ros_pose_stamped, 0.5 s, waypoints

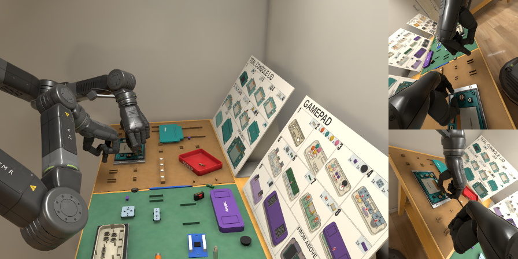R 356 12 65, 0 0 -100, 98 22 0, 0, tips 21 44 80, 17 47 124, 6 43 74, -10 40 66, -22 38 60. L 450 98 35, 0 0 -100, -10 100 0, 4, tips 17 -33 106, 18 -60 108, 7 -43 74, -10 -41 66, -22 -39 60. Base. Camera 279 -889 538, 33 85 -41, 93 -36 -1
right_pose: {position: {x: 0.3557, y: 0.0116, z: 0.0650}, orientation: {x: -0.626, y: -0.780, z: 0.001, w: 0.001}}
right_gripper: {position: 0.0000}
right_thumb: {thumb_x: 0.0213, thumb_y: 0.0440, thumb_z: 0.0803}
right_index: {index_x: 0.0174, index_y: 0.0467, index_z: 0.1242}
right_middle: {middle_x: 0.0064, middle_y: 0.0433, middle_z: 0.0742}
right_ring: {ring_x: -0.0099, ring_y: 0.0402, ring_z: 0.0661}
right_little: {little_x: -0.0221, little_y: 0.0384, little_z: 0.0597}
left_pose: {position: {x: 0.4505, y: 0.0982, z: 0.0350}, orientation: {x: -0.048, y: 0.999, z: 0.000, w: 0.002}}
left_gripper: {position: 0.0036}
left_thumb: {thumb_x: 0.0175, thumb_y: -0.0332, thumb_z: 0.1064}
left_index: {index_x: 0.0180, index_y: -0.0603, index_z: 0.1079}
left_middle: {middle_x: 0.0066, middle_y: -0.0434, middle_z: 0.0743}
left_ring: {ring_x: -0.0103, ring_y: -0.0407, ring_z: 0.0661}
left_little: {little_x: -0.0216, little_y: -0.0388, little_z: 0.0597}
base: {forward: 0.0000, left: 0.0000, turn_left: 0.000}

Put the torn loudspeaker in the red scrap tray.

right_pose: {position: {x: 0.3558, y: 0.0116, z: 0.0650}, orientation: {x: -0.626, y: -0.780, z: 0.000, w: 0.000}}
right_thumb: {thumb_x: 0.0222, thumb_y: 0.0445, thumb_z: 0.0802}
right_index: {index_x: 0.0177, index_y: 0.0466, index_z: 0.1240}
right_middle: {middle_x: 0.0066, middle_y: 0.0434, middle_z: 0.0743}
right_ring: {ring_x: -0.0099, ring_y: 0.0402, ring_z: 0.0664}
right_little: {little_x: -0.0222, little_y: 0.0383, little_z: 0.0596}
left_pose: {position: {x: 0.4398, y: 0.0998, z: 0.0118}, orientation: {x: -0.046, y: 0.999, z: 0.000, w: 0.002}}
left_gripper: {position: 0.0029}
left_thumb: {thumb_x: 0.0175, thumb_y: -0.0335, thumb_z: 0.1065}
left_index: {index_x: 0.0179, index_y: -0.0604, index_z: 0.1079}
left_middle: {middle_x: 0.0057, middle_y: -0.0437, middle_z: 0.0746}
left_ring: {ring_x: -0.0103, ring_y: -0.0407, ring_z: 0.0662}
left_little: {little_x: -0.0214, little_y: -0.0388, little_z: 0.0597}
